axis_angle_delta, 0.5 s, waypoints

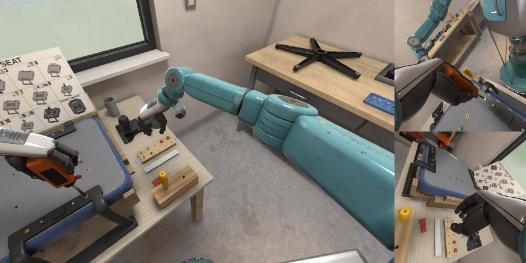R 542 79 293, 0 0 -100, 14 99 0, 26, tips 15 26 124, 24 67 126, 6 67 125. L 370 292 374, -3 -1 -100, -17 98 -1, 34, tips 23 -22 124, 23 -73 125, 5 -69 124. Base. Camera 120 -11 745, 66 -9 -75, -14 -99 0

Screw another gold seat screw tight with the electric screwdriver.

right position: 0.0 0.0 0.0; gripper: 2.5; thumb: 0.0 0.0 0.0; middle: 0.0 -0.1 0.0
left position: -0.1 0.1 -0.6; rotation: 0.70 -0.05 -0.71 0.3; gripper: 1.9; thumb: -0.2 -4.2 -1.7; index: -0.2 2.5 -0.8; middle: 0.0 1.9 -0.7
base: 0.0 0.0 0.0
